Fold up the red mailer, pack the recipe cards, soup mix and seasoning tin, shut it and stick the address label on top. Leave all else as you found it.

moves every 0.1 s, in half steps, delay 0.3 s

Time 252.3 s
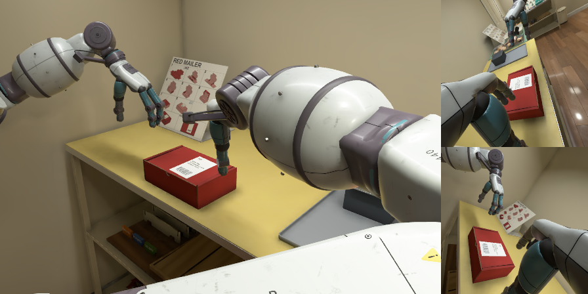C524 R499583441495594534487466593068t521498654i521618655m509554593e553540293 L436588508500600500407500538099t521502653i530383655m506382654e323582481

hold
hold
hold
hold
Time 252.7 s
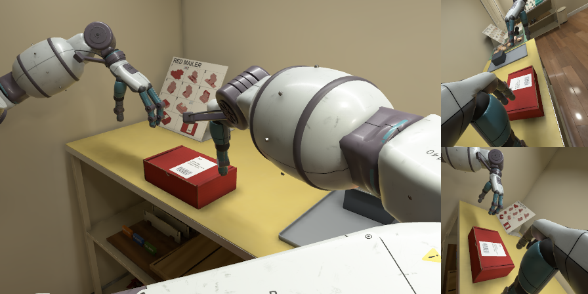C524 R499583441495594534487466593068t521498654i521618655m509554593e553540293 L436588508500600500407500538099t521502653i530383655m506382654e323582481

hold
hold
hold
hold
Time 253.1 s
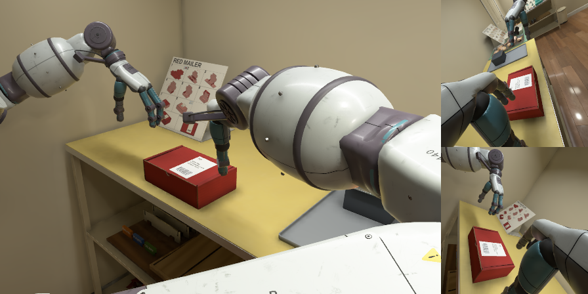C524 R499583441495594534487466593068t521498654i521618655m509554593e553540293 L436588508500600500407500538099t521502653i530383655m506382654e323582481

done
